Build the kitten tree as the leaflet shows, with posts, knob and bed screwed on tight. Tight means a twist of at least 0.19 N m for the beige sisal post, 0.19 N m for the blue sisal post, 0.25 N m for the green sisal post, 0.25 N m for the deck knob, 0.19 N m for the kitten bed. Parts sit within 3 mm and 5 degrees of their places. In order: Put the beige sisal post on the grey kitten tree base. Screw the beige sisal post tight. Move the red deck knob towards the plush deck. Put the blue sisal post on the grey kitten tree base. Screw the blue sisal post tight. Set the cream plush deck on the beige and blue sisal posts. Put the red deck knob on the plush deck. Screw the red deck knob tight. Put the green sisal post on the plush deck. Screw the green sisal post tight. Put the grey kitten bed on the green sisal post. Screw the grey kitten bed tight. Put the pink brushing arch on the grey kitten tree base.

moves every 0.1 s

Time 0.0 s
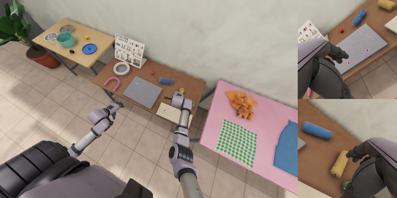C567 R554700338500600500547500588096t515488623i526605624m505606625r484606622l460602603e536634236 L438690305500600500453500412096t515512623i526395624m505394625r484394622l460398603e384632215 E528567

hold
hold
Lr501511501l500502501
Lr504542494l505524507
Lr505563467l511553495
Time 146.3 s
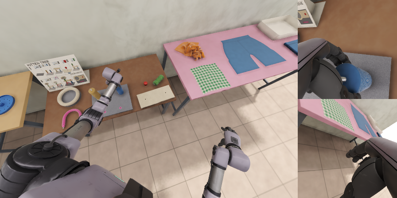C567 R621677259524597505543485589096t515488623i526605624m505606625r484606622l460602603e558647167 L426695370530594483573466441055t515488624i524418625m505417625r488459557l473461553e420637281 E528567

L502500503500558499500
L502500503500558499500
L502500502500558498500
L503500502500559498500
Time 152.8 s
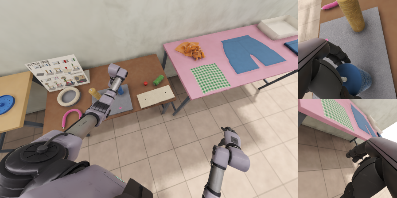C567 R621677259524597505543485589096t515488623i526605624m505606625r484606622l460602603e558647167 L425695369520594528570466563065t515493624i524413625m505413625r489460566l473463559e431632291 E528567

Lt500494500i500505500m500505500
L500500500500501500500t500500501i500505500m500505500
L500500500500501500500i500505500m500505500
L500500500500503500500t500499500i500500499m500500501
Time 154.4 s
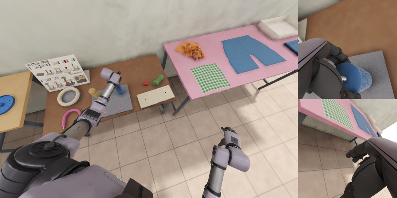C567 R621677259524597505543485589096t515488623i526605624m505606625r484606622l460602603e558647167 L426695370523594474550466421055t515488624i524419625m505418625r488459557l473462553e416637281 E528567

L503500502500558498500
L503500501500559499500
L503499501499559499500r500499499l500499499
L503500500499558499500
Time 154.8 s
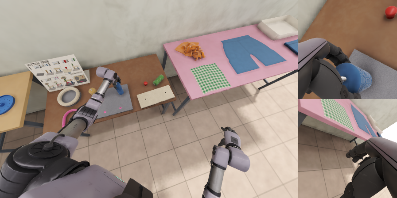C567 R621677259524597505543485589096t515488623i526605624m505606625r484606622l460602603e558647167 L426695370495594466471466410055t515488624i524419625m505418625r488458556l472461551e413633285 E528567

L503499499499558499500
L503499498499557500500
L503499498499559501500
L502499497499559501500
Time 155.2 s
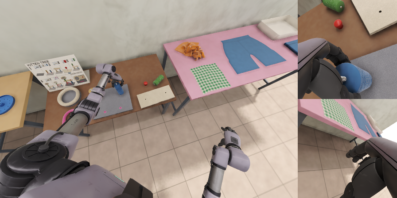C567 R621677259524597505543485589096t515488623i526605624m505606625r484606622l460602603e558647167 L426695370471594482413466463055t515488624i524419625m505418625r488457556l472460551e418628293 E528567

L501499497498559501500
L501499497498559501500
L500499496499559501500
L499499496500559501500
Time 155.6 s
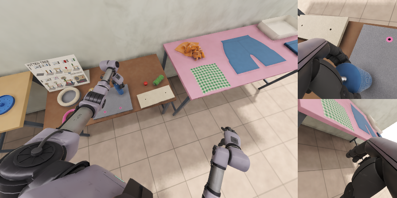C567 R621677259524597505543485589096t515488623i526605624m505606625r484606622l460602603e558647167 L426695369468594510416466543055t515488624i524419625m505418625r488457556l472460551e427622301 E528567

L499499497500556502500
L499499498500546502500
L499499498500535502500
L500499499500519501500
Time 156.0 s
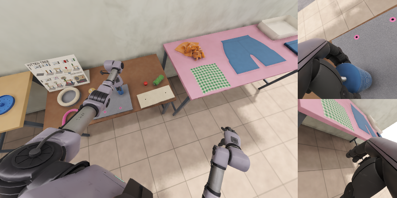C567 R621677259524597505543485589096t515488623i526605624m505606625r484606622l460602603e558647167 L426695369481594529463466587055t515488624i524419625m505418625r488457556l472460551e433621302 E528567

L500499500500506501500
L500499500
hold
L500499500501500501500
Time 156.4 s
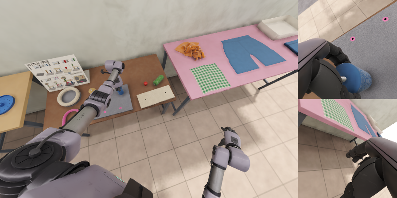C567 R621677259524597505543485589096t515488623i526605624m505606625r484606622l460602603e558647167 L426695369483594529468467589055t515488624i524419625m505418625r488457556l472460551e433621302 E528567

Lt501484498i500508499m500508498
L500499500501499501500t500495500i500503500m500503500
Lt500501500i500499500m500499500
L500499500501498501500
L500500501501496500500i500499500m500499500
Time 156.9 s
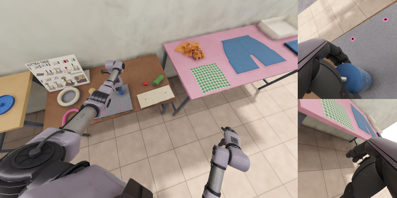C567 R621677259524597505543485589096t515488623i526605624m505606625r484606622l460602603e558647167 L426695369482594529467466588059t514491624i524417625m505416625r488457556l472460551e433622302 E528567

L501500501501491500500t501500500i500499500m500499500
L501500501500484500500t500502500i500497500m500497500
L501500501500472500500t500506500i501493500m500494500r500501503l500501502
L501500502500460500500t500506500m500495500r500501505l500501504
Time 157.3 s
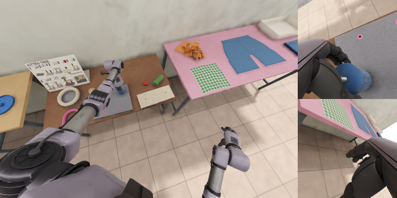C567 R621677259524597505543485589096t515488623i526605624m505606625r484606622l460602603e558647167 L426695369475594524446466577065t515493624i524413625m505413625r488458556l472461551e432621303 E528567

L502500503500451500500t500503500i500497500m500498500r500501505l500501505
L502500503500444500500r500501505l500501505
L500500504501443500500i500501500r500501505l500501504
L499501503501442500500r500501504l500501503
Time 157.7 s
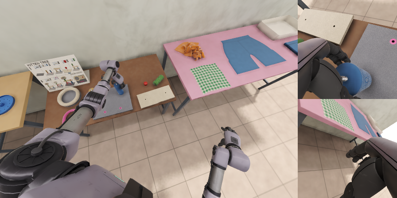C567 R621677259524597505543485589096t515488623i526605624m505606625r484606622l460602603e558647167 L426695369464593499408465516070t515496624i524410625m505411626r489459564l473462558e425623300 E528567

L499500503500441499500
L499500503501441499500l500500501
L498500503501440500500
L497501502501441500500
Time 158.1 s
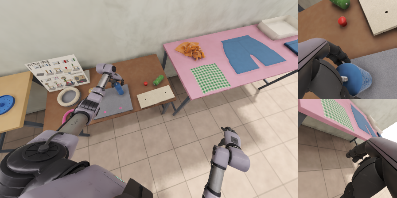C567 R621677259524597505543485589096t515488623i526605624m505606625r484606622l460602603e558647167 L426695370478593472429465439070t515496624i524411625m505411626r489460566l473462559e416630291 E528567

L496501502501442500500
L496500501501440500500
L497500499500440500500
L497501499500441500500
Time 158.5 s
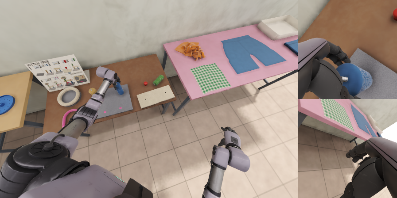C567 R621677259524597505543485589096t515488623i526605624m505606625r484606622l460602603e558647167 L426695370507594466501465406070t515496624i524411625m505411626r489460566l473462559e413635283 E528567

L497501499500441500500
L497500498501440500500
L498500497500440500500
L499501496500441500500
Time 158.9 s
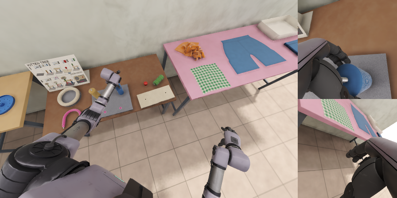C567 R621677259524597505543485589096t515488623i526605624m505606625r484606622l460602603e558647167 L425695370532594484574465442070t515496624i524411625m505411626r489460566l473462559e418638280 E528567

L500500497500442501500
L500500496499441501500
L502500496499441500500
L502500496499443500500
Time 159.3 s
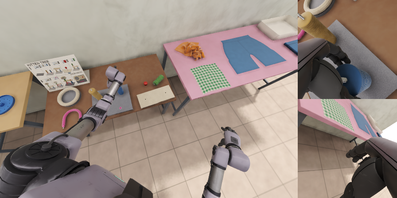C567 R621677259524597505543485589096t515488623i526605624m505606625r484606622l460602603e558647167 L425695369533593514592465518070t515496624i524411625m505411626r489460566l473462559e426636285 E528567

L502500497499452500500
L502500498499465500500
L501500499499482500500
L501500499499494500500
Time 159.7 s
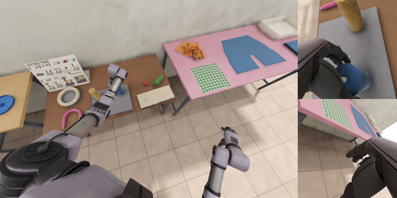C567 R621677259524597505543485589096t515488623i526605624m505606625r484606622l460602603e558647167 L426695369521594528570465563070t515496624i524411625m505411626r489460566l473462559e430633290 E528567

L500500500
hold
hold
Lt500498500i500502500m500502500
Lt500494500i500505500m500505500
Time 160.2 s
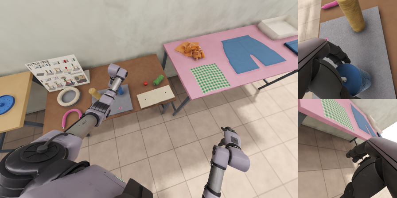C567 R621677259524597505543485589096t515488623i526605624m505606625r484606622l460602603e558647167 L426695369521594528569466563069t515496624i524411625m505411626r489460566l473462559e431632291 E528567

L500500500500501500500m500505500
Lt500495500i500505500m500505500
L500500499500501500500t500501500i500505500m500505500
L500500499500502500500i500505500m500505500
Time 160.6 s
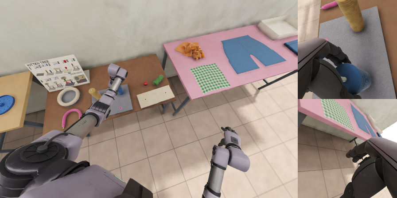C567 R621677259524597505543485589096t515488623i526605624m505606625r484606622l460602603e558647167 L426695369521594528570466563060t515492624i524417625m505417626r489460566l473462559e431633290 E528567

L500500500500503500500t500499500i500501500m500501500
L500500501500505500500t501489500i500502500m500502499l500500499
L500500501500510500500t501481499i500505500m500505499r500500497l500500497
L499500501500518500500t501477498i499509499m500509498
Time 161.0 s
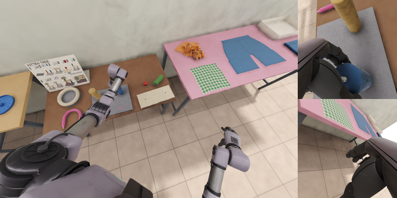C567 R621677259524597505543485589096t515488623i526605624m505606625r484606622l460602603e558647167 L426695369523594525575466556057t515490624i524418626m505418625r489460565l473462558e430633290 E528567

L498500501501529500500t501480498i499510499m500510498r500500497l500500498
L498501502501540500500t501480498i499512499m500512498r500500497l500500498
L498501503500550500500l500500498
L498500504500555499500t501480497r500500497l500500498
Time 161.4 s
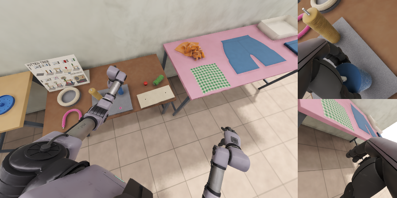C567 R621677259524597505543485589096t515488623i526605624m505606625r484606622l460602603e558647167 L426695369533594509594467508055t515489624i524419625m505418625r489460561l473462555e426636285 E528567

L499500504500558499500
L500500504501559499500t501479497m500511498r500499497l500499498
L501500503500559499500
L502500503500559499500
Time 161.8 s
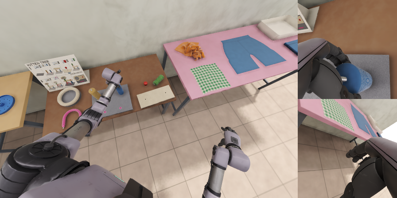C567 R621677259524597505543485589096t515488623i526605624m505606625r484606622l460602603e558647167 L426695370528594480566466433055t515489624i524419625m505419625r488459557l473462553e418638280 E528567

L502500503500558498500r500499499l500499498
L503500502500559498500
L503500501499558499500
L503500500499558499500
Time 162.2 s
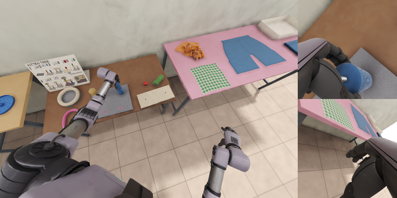C567 R621677259524597505543485589096t515488623i526605624m505606625r484606622l460602603e558647167 L426695370503594466492466406055t515489624i524419625m505419625r488458557l472461551e413635283 E528567

L503500500499559499500
L503500499499558500500
L503500498499558500500
L502499497498559500500
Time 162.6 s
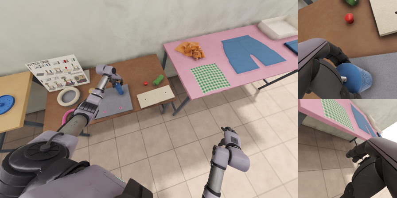C567 R621677259524597505543485589096t515488623i526605624m505606625r484606622l460602603e558647167 L426695370476594476424466445055t515489624i524419625m505419625r488458557l472461551e416630291 E528567

L502499497498559500500
L501500496499559501500
L500500496499559501500
L499499496499559501500
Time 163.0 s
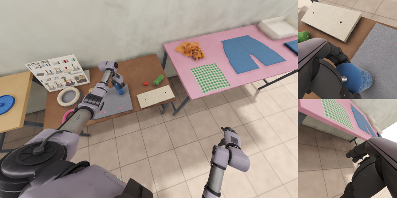C567 R621677259524597505543485589096t515488623i526605624m505606625r484606622l460602603e558647167 L426695369466594503409466524055t515489624i524419626m505418625r488458557l472461551e425623300 E528567

L499499496499558502500
L498500497500557502500
L498500498500546501500
L498499498500534502500
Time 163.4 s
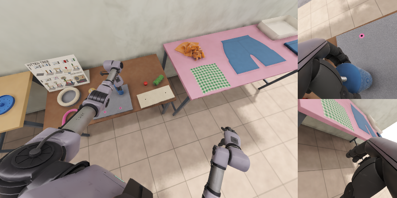C567 R621677259524597505543485589096t515488623i526605624m505606625r484606622l460602603e558647167 L426695369479594527454466582055t515489624i524419626m505418625r488458557l472461551e432621302 E528567

L499499499500518502500
hold
hold
Lt501485498i500508499m500508498r500499499l500499500
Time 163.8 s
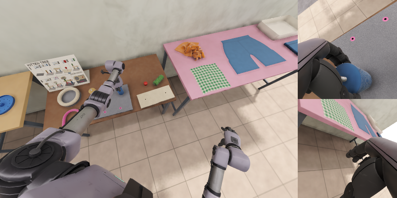C567 R621677259524597505543485589096t515488623i526605624m505606625r484606622l460602603e558647167 L426695369483594529468467589055t514489624i524419626m505418625r488458557l472461551e433622302 E528567

Lt500495500i500503500m500503500r500499500
L500500500501497501500t500501500i500499500m500499500r500501500l500501500
L500500501501495501500r500501501l500501500
L500500501501491500500i500499500m500499500
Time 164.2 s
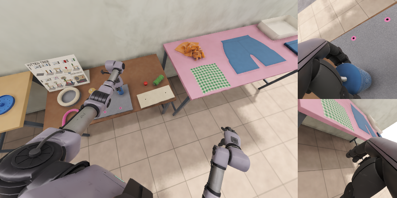C567 R621677259524597505543485589096t515488623i526605624m505606625r484606622l460602603e558647167 L426695369480594529464466587059t514491624i524417626m505417626r488458557l472461551e433621302 E528567

L501500501501484500500t501500500i500499500m500499500
L501500501500472500500t501502500i500497500m500497500
L502500502500460500500t501506500i501493500m500493500r500501502l500501502
L502499503501450500500i501494500m500495500r500501505l500501504
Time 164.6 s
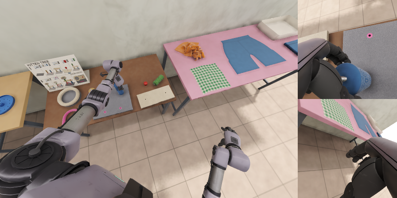C567 R621677259524597505543485589096t515488623i526605624m505606625r484606622l460602603e558647167 L426695369469594517429465561068t515495624i524412626m505411626r488459558l473462552e431620303 E528567

L501500503501445500500t500503500i500497500r500501505l500501505
L500501503500441500500r500501506l500501505
L500500504500441499500t500499500l500500504
L499500504501442499500r500500503l500500503
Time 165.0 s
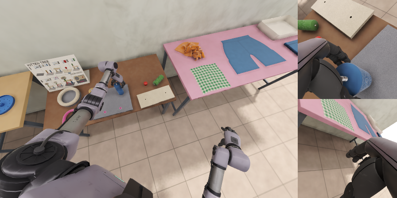C567 R621677259524597505543485589096t515488623i526605624m505606625r484606622l460602603e558647167 L427695369467593487408465485071t515496624i524411626m505410626r489460565l473462558e423625298 E528567

L498501503501441499500
L497501502501442500500r500500501
L497500502501442500500
L497500502500441500500
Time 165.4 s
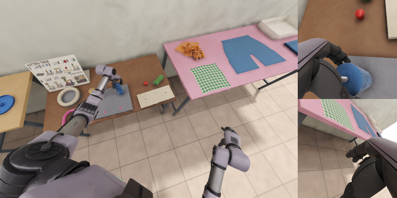C567 R621677259524597505543485589096t515488623i526605624m505606625r484606622l460602603e558647167 L426695370488594467452465419070t515496624i524411626m505410626r489460566l473462559e414631288 E528567

L496500501500440500500
L497501500501441500500
L497501499501441500500
L498501498500441500500
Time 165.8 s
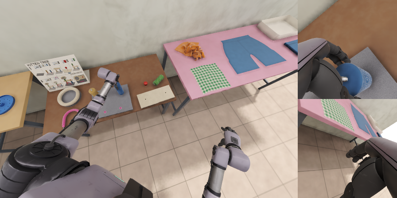C567 R621677259524597505543485589096t515488623i526605624m505606625r484606622l460602603e558647167 L426695370518594470531465412070t515496624i524411626m505410626r489460566l473462559e414636281 E528567

L498500498500441500500
L498500497500441500500
L498500497500440501500
L500500497500441501500
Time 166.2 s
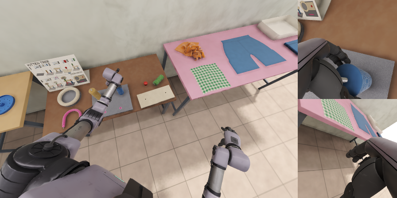C567 R621677259524597505543485589096t515488623i526605624m505606625r484606622l460602603e558647167 L425695370535594495588466468070t515496624i524411626m505410626r489460566l473462559e420638281 E528567

L501500496499441500500
L501501496499441500500
L501500496499443500500
L502500497499453500500
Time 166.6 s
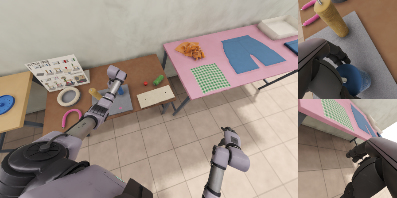C567 R621677259524597505543485589096t515488623i526605624m505606625r484606622l460602603e558647167 L425695369527593523582465544070t515496624i524411626m505410626r489460566l473462559e428635287 E528567

L502500498499465500500
L501500499499481501500
hold
hold
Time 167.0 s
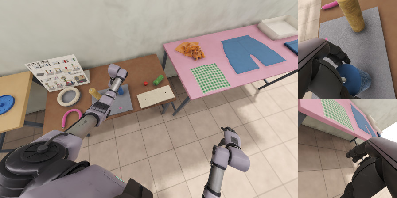C567 R621677259524597505543485589096t515488623i526605624m505606625r484606622l460602603e558647167 L425695369520594528570466563070t515496624i524411626m505410626r489460566l473462559e431633290 E528567

hold
Lt500495501i500502500m500503500
Lt500494501i500504500m500505500
Lt500495500m500505500
L500500500500501500500t500502500i500504500m500505500
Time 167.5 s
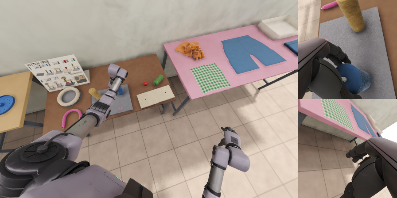C567 R621677259524597505543485589096t515488623i526605624m505606625r484606622l460602603e558647167 L426695369520594528570466563062t515491625i524414626m505415626r489460566l473462559e431633290 E528567

Li500504500m500505500
L500500500500502500500i500504500m500501500
L500500500500503499500t500502500i500504500
L500500501500505499500i500505500
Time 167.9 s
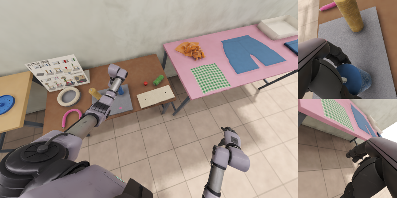C567 R621677259524597505543485589096t515488623i526605624m505606625r484606622l460602603e558647167 L425695369522594527572466560062t515495625i524418626m505417626r489460566l473462559e431633290 E528567

L500500501500510500500t500498500i500501500m500503499
L500500501500517500500t501489500i500505500m500507499r500500498l500500498
L500500502500529500500t501481499i499508499m500510498r500500497
L499500503501540500500t501482498i499510499m500510498r500500497l500500497
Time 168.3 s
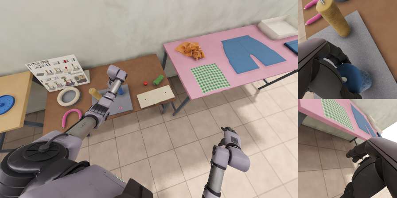C567 R621677259524597505543485589096t515488623i526605624m505606625r484606622l460602603e558647167 L426695369529594518588466533056t516490625i524419626m505419625r489460564l473462557e429635288 E528567

L499500504501549500500t500481498i499512499m500512498r500500497
L499500504500555499500m500513498r500500497l500500498
L500500504500559499500i499512498r500500497l500500498
L501500503500558499500r500500497l500500498
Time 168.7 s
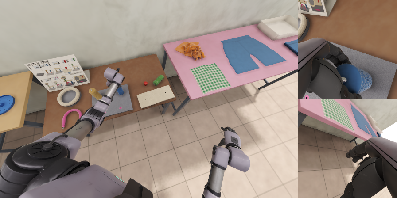C567 R621677259524597505543485589096t515488623i526605624m505606625r484606622l460602603e558647167 L426696370532594490584467458055t515490625i523420625m505419625r489460560l473462555e422638282 E528567

L502499503500558499500
L502499503500558498500r500499497l500499498
L502500502500558498500
L503499501499558499500
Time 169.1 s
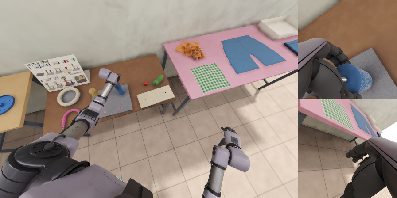C567 R621677259524597505543485589096t515488623i526605624m505606625r484606622l460602603e558647167 L426696370514594469523467409055t516490625i523420625m505419625r488459557l473461553e415637281 E528567

L503499500499559499500i499511499r500499499l500499499
L503499500499559499500
L503499499499558499500
L502499498498559499500r500499500l500499499
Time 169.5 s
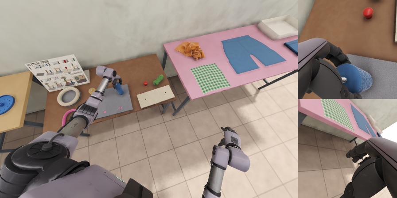C567 R621677259524597505543485589096t515488623i526605624m505606625r484606622l460602603e558647167 L427696370485594470445467424055t516490625i523420625m505419625r488458556l472461552e414633286 E528567

L502499498498558500500
L501499497498559501500
L500499497498558501500
L500499497498558501500
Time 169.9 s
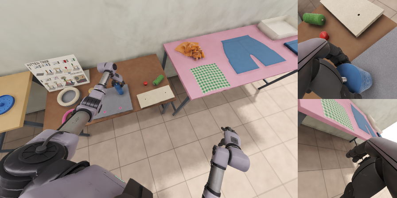C567 R621677259524597505543485589096t515488623i526605624m505606625r484606622l460602603e558647167 L427696369467594492406466494055t516490625i523420625m505420625r488457556l472460551e420626296 E528567

L499499497499559501500t498482498
L498499497499558501500
L498499497499558502500
L497499498499556502500
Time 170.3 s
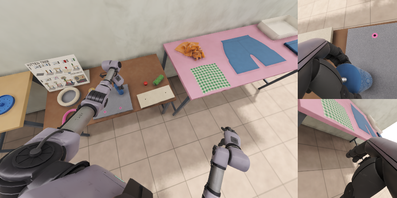C567 R621677259524597505543485589096t515488623i526605624m505606625r484606622l460602603e558647167 L427696369473594520434467567055t515490624i523420625m505419625r488457556l472460551e429621302 E528567

L498499499500546502500
L498499499500535502500
L499499500500520502500
hold
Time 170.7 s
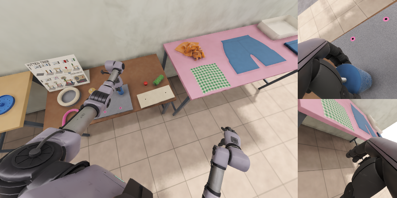C567 R621677259524597505543485589096t515488623i526605624m505606625r484606622l460602603e558647167 L426696368483594529468467589055t514490624i523420625m505419625r488457556l472460551e433621302 E528567

hold
hold
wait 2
L500498502
hold
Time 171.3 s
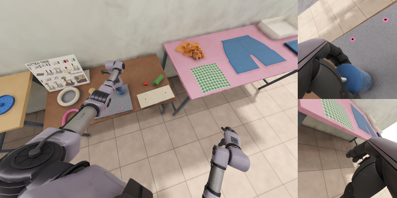C567 R621677259524597505543485589096t515488623i526605624m505606625r484606622l460602603e558647167 L426696368482594528468467589055t514490624i523420625m505419626r488457556l472460551e434621302 E528567

hold
Lt501486499i500508499m500509498
L501498502502499500500t500495500i500503500m500503500
L501498502502498500500t500501500i500499500m500499500
L501498502501496501500
